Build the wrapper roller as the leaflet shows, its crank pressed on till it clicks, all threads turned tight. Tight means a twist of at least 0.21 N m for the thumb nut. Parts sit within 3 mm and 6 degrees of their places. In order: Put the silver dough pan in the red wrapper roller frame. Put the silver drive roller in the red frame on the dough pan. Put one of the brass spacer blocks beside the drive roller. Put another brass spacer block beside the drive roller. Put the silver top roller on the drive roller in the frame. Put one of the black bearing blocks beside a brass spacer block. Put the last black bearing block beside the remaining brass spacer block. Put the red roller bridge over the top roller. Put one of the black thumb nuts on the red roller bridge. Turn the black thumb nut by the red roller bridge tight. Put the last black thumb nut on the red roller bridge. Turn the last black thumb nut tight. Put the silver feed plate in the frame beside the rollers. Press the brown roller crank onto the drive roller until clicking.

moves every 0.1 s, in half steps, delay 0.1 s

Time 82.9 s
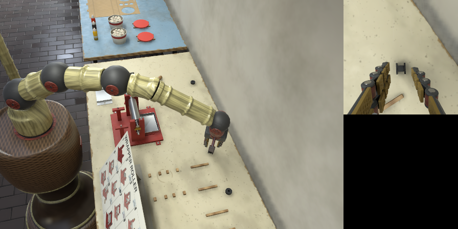C547 R563765455508594533597501474042e459664446

R496518500
R496534502
R496546502
R496548502
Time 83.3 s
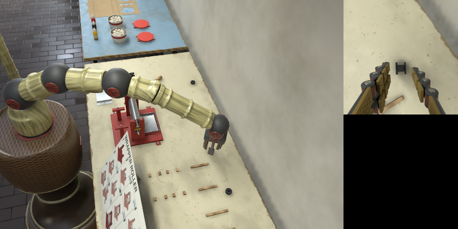C547 R563772455508594533597501475042e460668446

R496542502
R498524502
R496512502
R498500500
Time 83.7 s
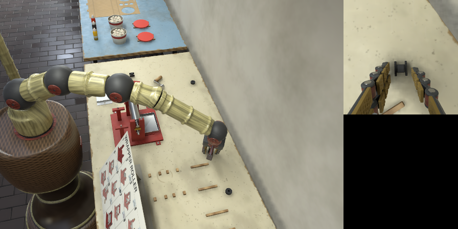C547 R563779455508594533597501474042e461672446

R496498502
hold
hold
R498494502500498498473
hold
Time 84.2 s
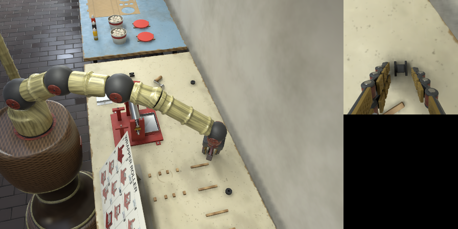C547 R563780455508594533597501475042e461672446

R496496500500500500500
hold
hold
hold
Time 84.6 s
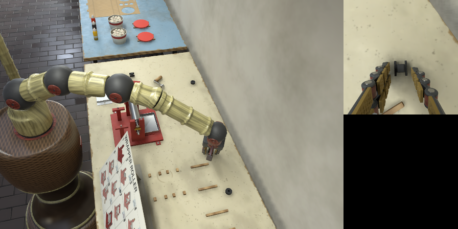C547 R563780455508594533597501475036e461672446

hold
hold
hold
hold
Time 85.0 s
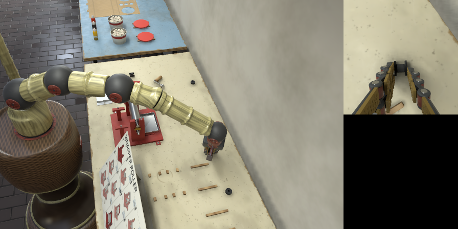C547 R563780455508594533597501475025e461672446

R496494502
R494484503498502500500
R488470503496504498500
R473450505493510493500
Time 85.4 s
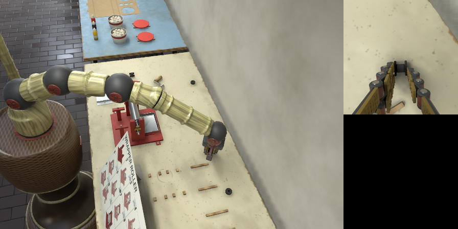C547 R562778455509594533597500474024e460668446

R455438509489516491500
R442432512485520486500
R434436511485522486500
R430438512486524484500
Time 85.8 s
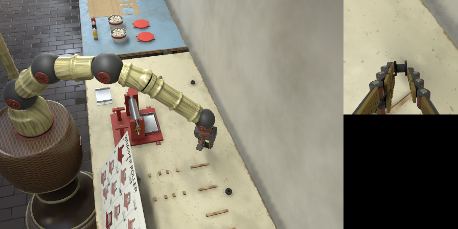C547 R552766457521595523592488462024e445642452

R426438514486528482500
R420436515486530482500
R409432518490532483500
R401430519495532487500
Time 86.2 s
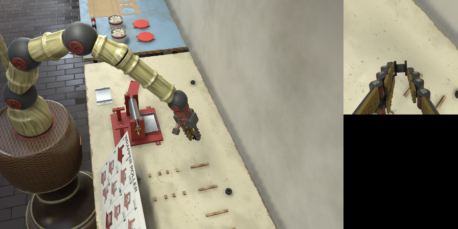C547 R536753459538592507579471445024e423621459

R397432519505532494500
R397438519512530499500
R395442519516530504500
R393446520517532508500
